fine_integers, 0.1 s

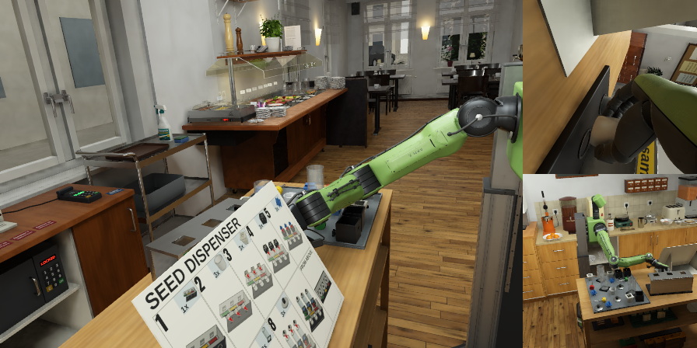R 510 -667 57, -6 -87 -49, 100 -7 0, 39, tips 15 17 125, 24 71 125, 7 72 125, -10 43 56. Base. Camera 1171 -203 519, -83 -47 -30, -47 88 -8
51029,-66704,5702,16421,15294,-9602,3938,1472,1727,12463,2384,7116,12534,660,7213,12545,-988,4263,5562,0,0,0

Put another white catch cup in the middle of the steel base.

50792,-68569,4636,16402,15228,-9595,2450,1473,2726,12262,2284,6715,12434,660,6712,12345,-985,4211,5574,-8,0,1
